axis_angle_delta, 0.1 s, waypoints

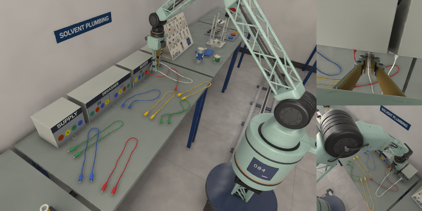R -166 -853 894, 0 0 -100, -100 0 0, 12. Camera 959 -192 1651, -67 -37 -65, -52 85 5

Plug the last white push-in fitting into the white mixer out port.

position: 0.0 -0.1 0.0; rotation: -0.90 -0.16 0.40 0.2; gripper: 0.0
